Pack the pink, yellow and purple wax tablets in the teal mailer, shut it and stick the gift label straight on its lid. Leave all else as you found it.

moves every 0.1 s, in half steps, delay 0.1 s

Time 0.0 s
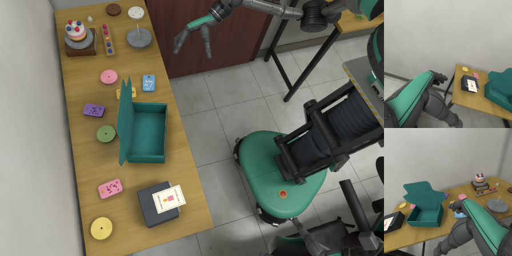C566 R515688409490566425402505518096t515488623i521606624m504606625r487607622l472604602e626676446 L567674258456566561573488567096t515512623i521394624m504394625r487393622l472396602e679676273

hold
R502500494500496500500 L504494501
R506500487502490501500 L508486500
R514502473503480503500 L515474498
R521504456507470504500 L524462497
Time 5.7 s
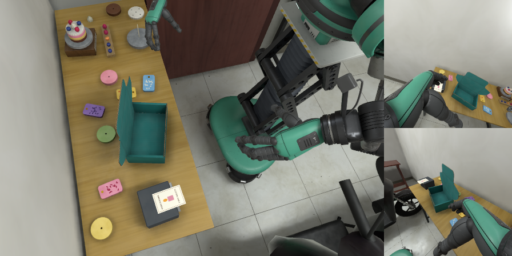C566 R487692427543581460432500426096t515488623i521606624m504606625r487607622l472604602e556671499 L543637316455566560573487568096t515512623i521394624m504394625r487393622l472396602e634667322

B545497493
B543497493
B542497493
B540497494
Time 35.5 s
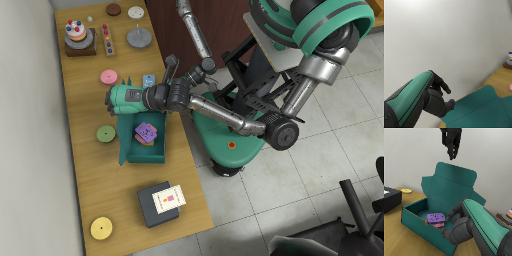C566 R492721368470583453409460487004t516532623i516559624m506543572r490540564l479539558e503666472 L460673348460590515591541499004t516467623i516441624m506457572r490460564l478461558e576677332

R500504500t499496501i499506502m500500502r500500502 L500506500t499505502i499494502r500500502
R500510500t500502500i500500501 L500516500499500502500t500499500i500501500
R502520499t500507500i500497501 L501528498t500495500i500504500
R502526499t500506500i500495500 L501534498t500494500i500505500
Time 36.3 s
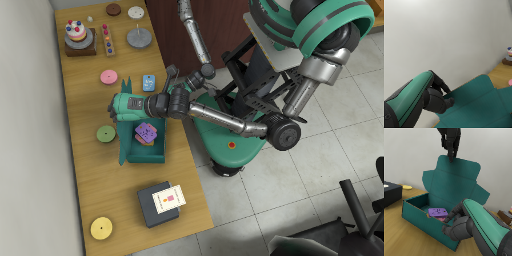C566 R492729368470583453409460487000t515537625i516558626m506543574r490540566l478539559e505670471 L460684347459590515591542499000t515464624i516443626m506457574r490460566l478461560e579681333

R500506500t500505500i501494500e501500496 L500508500t500496500i500505500
Rt500509497i501491496m500500499r500500499l501500499 Lt500499499i500502499
Rt501516493i503481491m500500497r500500497l501500497 Lt501490496i502512495m500500499r500500499l501500499
Rt502524488i505473485 Lt502480491i504523489m500500497r500500497l501500497
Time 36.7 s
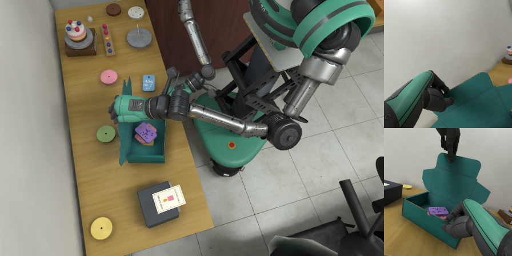C566 R492730368470583453409460487000t516541624i516555626m506543573r490540565l479539558e505670470 L460685347459590515591542499000t515464625i516447626m506457574r490460566l479461559e580681333

Rt502524488m500500497r500500497l501500497 Lt503471487i505525486
Ri505473487m500500497r500500497l501500498 L499502502t503471487i504521488m500500497r500500497l501500497
Rm500500497l500500498 Li503523488m501500497r500500497l501500497
Rt500522490m500500497r500500497l500500498 Lt503475489m501500497
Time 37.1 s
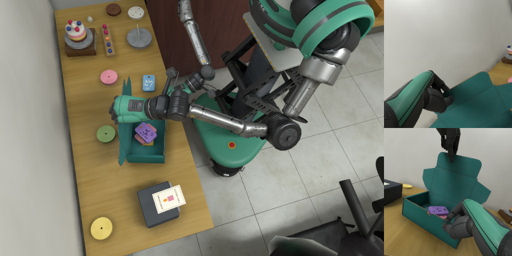C566 R492730368470583453409460487000t517543623i516555626m506544569r490540561l479539555e505670470 L460685348459590515591541499000t515460623i517448625m506456570r490460562l479461556e580682333

Li505525487m500500497r500500497l500500498
Ri505472485m500500497r500501497l500501498 Lm500500497r500500497l500500498
R500496500
Rm500500497r500501498l500501498 Lm500500497r500499498l500499498
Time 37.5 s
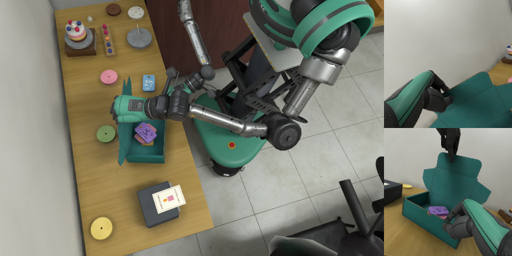C566 R492730368470583453409460487000t517542624i517554626m506544566r490541558l479540553e505670470 L460685348459590515591541499000t515460623i517448625m507456566r490460559l479461553e580682333

Ri505474486r500501498
R502498501
Rm500501498r499501499l500501499 Lm500499498r499499499l500499499
hold
L502498501499500504500
Rt499523489r500502499 L506500502499500510500r500498499l500499500
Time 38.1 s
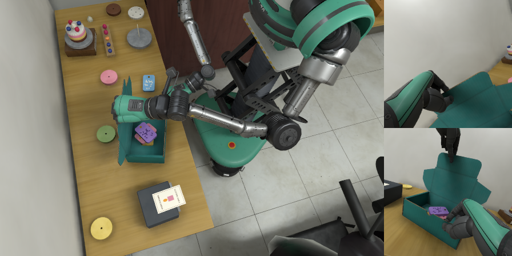C566 R492730368470583453409460487000t517542624i516554625m506545563r490542556l478541551e505670470 L460685348459590515591542499000t515460623i517448625m506455563r490459557l478459551e580682333

L512500501501500519500
L517502499502500530500
L521504500501502538500
L523508500500502542500
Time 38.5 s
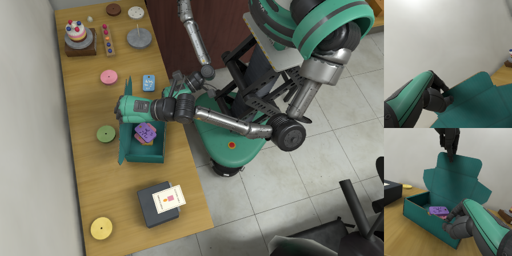C566 R492730368470583453409460487000t517542624i516554625m506545563r490543556l478541551e505670470 L461685348448584515585553499000t515460623i517448625m506455563r490457556l478458551e586685334

L525508501500500544500
L527510502500500544500
L527514502501500540500
L525518499500500535500
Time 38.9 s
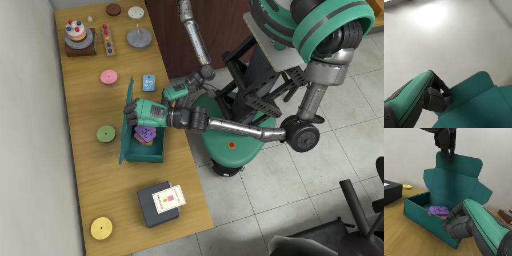C566 R492730368470583453409460487000t517542623i516554625m506545563r490543555l478541551e505670470 L467687348423562515563578499000t515460624i517448625m506455563r490457556l478458551e603689334

L525520499500500527500
Rt498522490i505473486 L525526499501500517500
L518532501
L513538500
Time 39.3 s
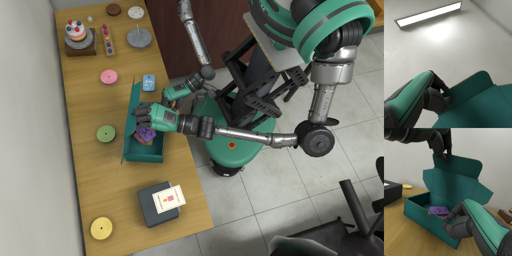C566 R492730368470583453409460487000t517542623i516554625m506545563r490543555l478541551e505670470 L472689347414548515548588500000t516459623i516447625m506455563r490457556l478458551e608684329

L509542498t501489496i503514494
L507546498500500494500t500502501i500501500
R500500500500500500500 L507544498499500489500t500503500i500501499
L509538498499502489500t500503500i499500499
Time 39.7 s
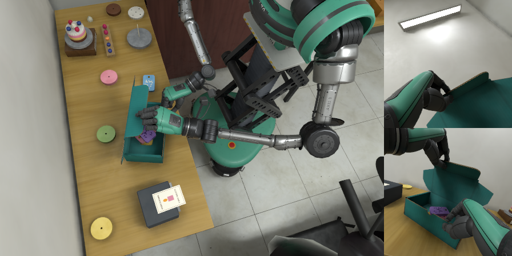C566 R492730368470583453409460487000t517542624i517554626m506545562r490543555l478541551e505670470 L475695348414548515549587500000t516459624i517444626m506455563r490457556l478458551e610684328

L511532499499500489500t500503500i500501499
L509528498499500489500t500503500i500501499
L504528499501500490500t500509500i499496498m500501504r500502503l501502502
L499528498500500487500t500517500i499490498r500503504l500501503
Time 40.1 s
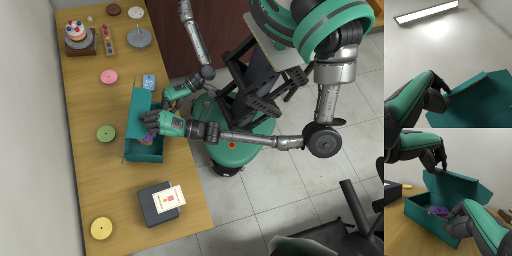C566 R492730368470583453409460488000t517542624i517554626m506545562r490543555l478541551e505670470 L477700348417553515553584499003t516464624i516438627m507455563r490457556l478458551e612683328

Ri505472485 L494526498500500485500i499490497m500501508r500502506l501502506
L492522498500500485500t499507500i499494498
L490520497500500485500i500501499m500500506l500500502
L490520497499500483500t500498501i500505500r500500502l500500502
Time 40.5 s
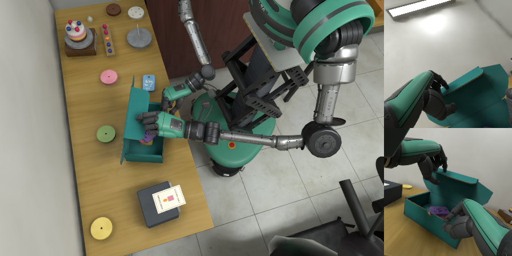C566 R492730368470583453409460488000t517542624i517554625m506545562r490543555l478541551e505670470 L477704348421559516560580499024t515478624i515422624m507457571r490460562l479461557e611684329

L490518499499500483500i500508500m500500503r500500502
L492514500500500485500i500510500r500500502
L498504499501500484500i500511500r500500502l500500501
L509490498500500479500i501511500
